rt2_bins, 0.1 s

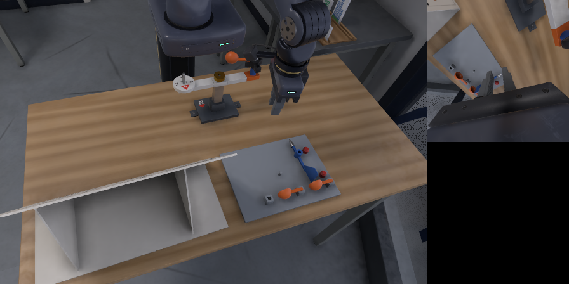R 520 94 157, -1 1 -100, -96 27 2, 22. Base. Camera 909 -227 665, -53 23 -82, 31 95 7

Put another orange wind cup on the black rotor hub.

0 146 130 121 128 127 134 204 128 128 128
